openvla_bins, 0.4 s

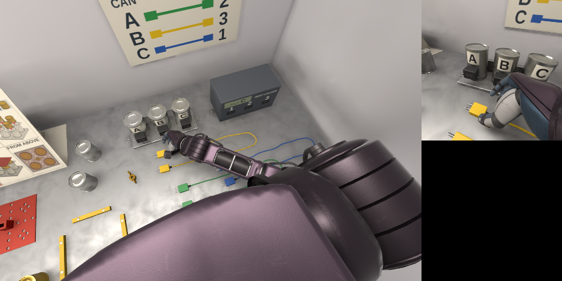R -162 26 685, -54 49 69, -27 -87 41, 25, tips 13 13 104, 13 66 105, 5 36 63, -8 33 56, -18 33 50. Base. Head -26 65. Camera 675, 0 -42 -91

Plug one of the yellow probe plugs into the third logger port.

117 140 147 128 128 128 56 128 132 128 128 124 128 128 128 128 128 128 128 128 128 128 128 128 128 128 128
